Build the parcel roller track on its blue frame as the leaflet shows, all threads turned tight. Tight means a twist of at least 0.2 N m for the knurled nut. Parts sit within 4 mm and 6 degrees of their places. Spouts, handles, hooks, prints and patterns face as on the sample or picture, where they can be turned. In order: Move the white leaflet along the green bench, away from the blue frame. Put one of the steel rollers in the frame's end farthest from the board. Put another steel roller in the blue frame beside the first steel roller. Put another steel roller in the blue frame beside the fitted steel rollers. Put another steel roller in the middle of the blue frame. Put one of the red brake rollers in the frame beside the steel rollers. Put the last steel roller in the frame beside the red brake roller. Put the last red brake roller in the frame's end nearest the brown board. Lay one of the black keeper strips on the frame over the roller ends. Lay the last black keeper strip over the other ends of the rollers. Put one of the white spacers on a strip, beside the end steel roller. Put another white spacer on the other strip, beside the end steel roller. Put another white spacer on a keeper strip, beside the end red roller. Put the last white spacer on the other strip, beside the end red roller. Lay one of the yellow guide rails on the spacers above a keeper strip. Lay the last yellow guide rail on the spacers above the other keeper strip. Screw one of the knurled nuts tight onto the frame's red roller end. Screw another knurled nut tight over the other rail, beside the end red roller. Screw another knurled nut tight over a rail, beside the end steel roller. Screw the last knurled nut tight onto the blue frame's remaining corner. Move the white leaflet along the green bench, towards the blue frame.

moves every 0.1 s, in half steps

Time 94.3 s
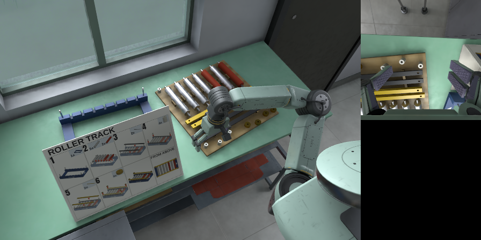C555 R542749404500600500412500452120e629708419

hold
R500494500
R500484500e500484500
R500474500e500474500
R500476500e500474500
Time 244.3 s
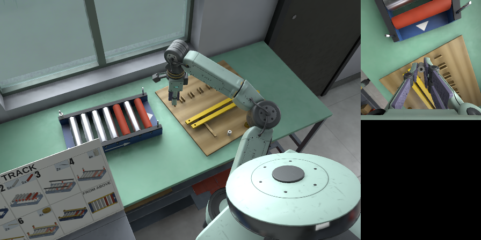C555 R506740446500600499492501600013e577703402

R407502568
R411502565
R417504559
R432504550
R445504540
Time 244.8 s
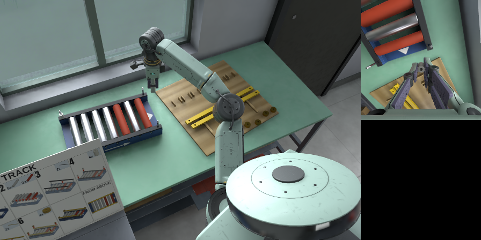C555 R482740463500600499492501600013e549706408

R464502529
R478502517
R492502510
hold
hold
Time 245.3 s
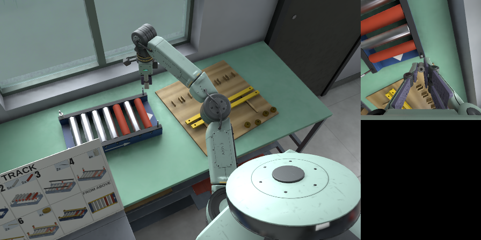C555 R477740467500600500492500600013e541707409

hold
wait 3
R492502499
R483504499
R477508497
R479510498500502500500
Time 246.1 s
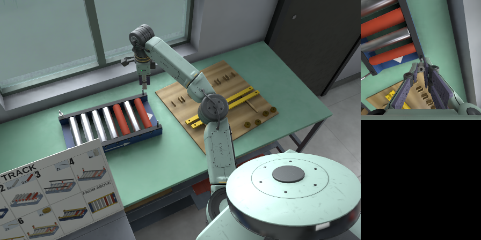C555 R474741467500600500492500600013e538707409

R487510499500508500500
R496508500500514500500
R500506500500518500500
R502506501500520500500
R500506500500520500500
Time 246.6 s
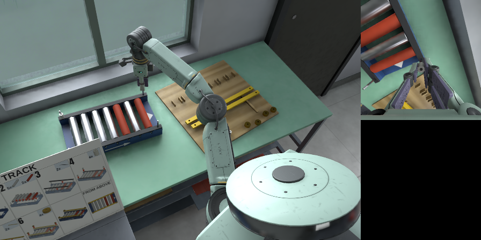C555 R473743466500600500504500600013e537708409

R500506500500518500500
R500504500500512500500
hold
hold
hold
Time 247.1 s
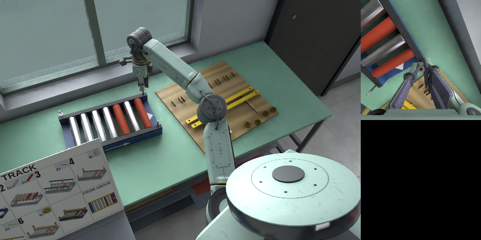C555 R473744467500600500513500599013e538708409

R500510500
R500520500
R500518500
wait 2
R500508500
R498504499
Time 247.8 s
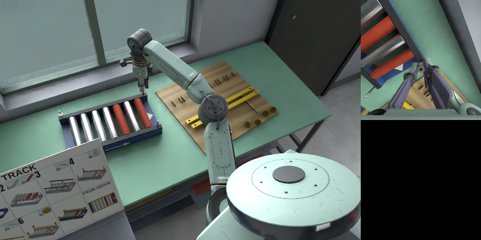C555 R473745466500600501513499599013e539709409

hold
R497504501
hold
R499504502
R502500501
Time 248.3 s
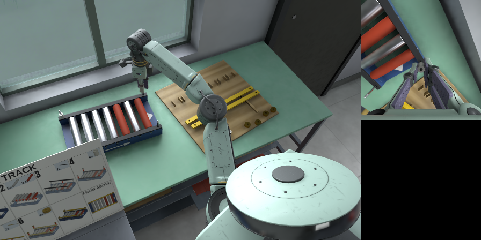C555 R472746467500600500513500599013e538709409

hold
R503500499
hold
R501500498
hold
R501502498
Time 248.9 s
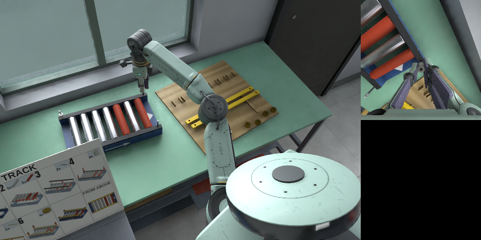C555 R473746467500600500513500599013e539709409

R500504500
R500506500
hold
hold
hold
R500504500
